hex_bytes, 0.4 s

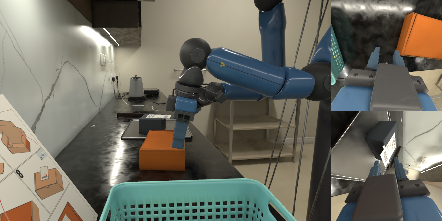R 36 197 1020, -71 46 54, -50 -86 8, 40. L 30 186 572, -18 98 11, 8 -10 99, 40. Base. Camera 1167, 0 18 98, 100 1 0

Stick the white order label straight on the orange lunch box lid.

8067FF9D97DA7F27FA9308057FF806800800800921800800800
